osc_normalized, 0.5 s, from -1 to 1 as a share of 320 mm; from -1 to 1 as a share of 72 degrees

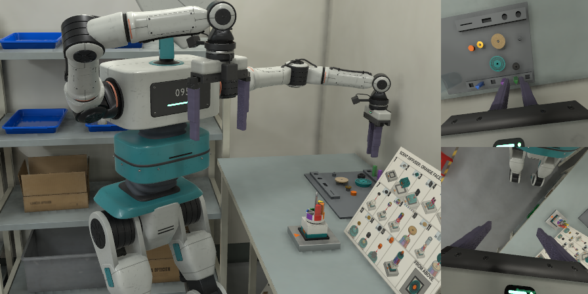R 431 -92 1166, 0 0 -100, 0 100 0, 128. L 271 761 892, 0 -1 -100, -86 51 0, 28. Base. Camera 1350 -830 1514, -74 60 -31, 62 78 1

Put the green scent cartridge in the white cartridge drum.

[0.000, 0.000, 0.000, 0.000, 0.000, 0.000, -1.00, -0.007, 0.014, -0.077, 0.003, 0.000, 0.016, 0.57, 0.000, 0.000, 0.000]
